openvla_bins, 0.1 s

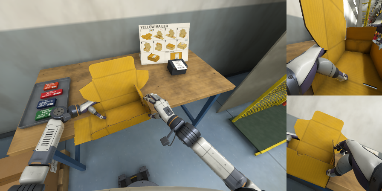R 24 60 587, -58 1 81, -25 -96 -16, 80, tips 13 3 125, 19 97 126, 4 98 125, -13 95 122, -27 92 108. L -209 76 667, 80 39 47, -35 92 -17, 87, tips 30 4 123, 21 -99 125, 4 -98 125, -12 -98 122, -28 -97 106. Base. Head -2 49. Camera 580, 0 -66 -75

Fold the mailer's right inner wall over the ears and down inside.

126 129 128 125 122 115 197 128 129 128 128 126 128 128 127 128 128 127 128 128 128 128 128 128 128 128 128 128 255 128 128 128 128 128 128 128 128 128 128 128 128 128 128 128 128 128 128 128 128
